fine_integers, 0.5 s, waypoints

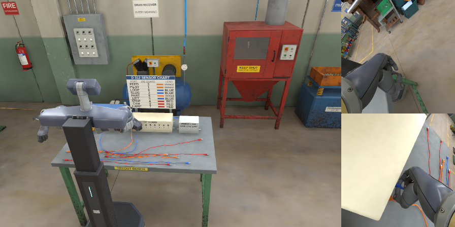R 514 -154 43, 3 22 -97, 0 -97 -22, 1, tips 18 36 105, 19 58 106, 7 45 62, -10 43 56, -22 42 51. L 263 581 77, 0 3 -100, 100 1 0, 9, tips 17 -30 106, 17 -65 108, 6 -43 74, -10 -40 66, -21 -39 59. Base. Camera -1166 -681 1232, 85 10 -51, 10 -99 -3
51375,-15432,4344,-29171,118,-408,58,1769,3605,10500,1850,5810,10636,654,4515,6236,-1015,4326,5581,-2180,4157,5121,26334,58145,7703,-22033,-22156,-293,883,1702,-3018,10618,1743,-6478,10816,648,-4324,7436,-990,-3997,6581,-2122,-3872,5939,0,0,0

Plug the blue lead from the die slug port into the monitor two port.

52985,-15329,4419,-29169,123,-434,0,2034,5195,9579,2216,4225,9653,657,4433,6292,-1047,4273,5591,-2107,4067,5205,26301,58126,7736,-22034,-22154,-285,883,1664,-3027,10570,1762,-6476,10843,646,-4335,7457,-995,-3987,6582,-2090,-3877,5941,0,-3,0
